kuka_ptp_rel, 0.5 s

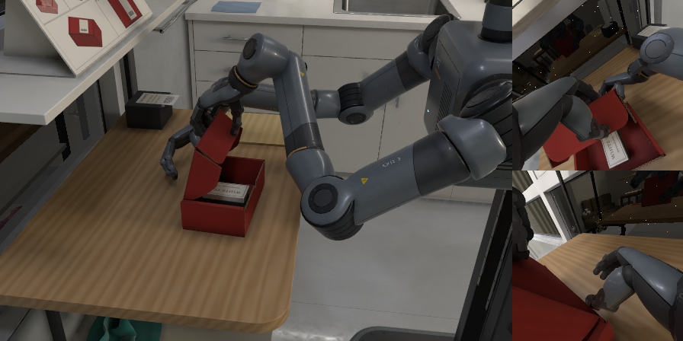R joints 35 24 -15 77 75 -62 13, 668 -78 834, -24 72 -65, 95 31 -1, 43, tips 17 17 123, 26 77 125, 6 77 124, -15 77 121. L joints 52 18 -45 104 24 -97 62, 579 -60 960, -1 -10 -99, -100 8 0, 44, tips 17 -16 124, 26 -76 125, 6 -77 125, -15 -77 121. Torso joints 586. Base. Camera 371 998 1487, 10 -85 -51, -99 -12 1

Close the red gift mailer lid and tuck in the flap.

R: GRIP(45.2)
L: PTP_REL {A1 -10.62, A2 6.55, A3 -12.36, A4 12.16, A5 -26.05, A6 9.87, A7 8.91}
L: GRIP(41.2)
L: SET_thumb({thumb_x -1.0, thumb_y -0.9, thumb_z 0.0})
L: SET_middle({middle_x 0.0, middle_y 1.0, middle_z 0.0})
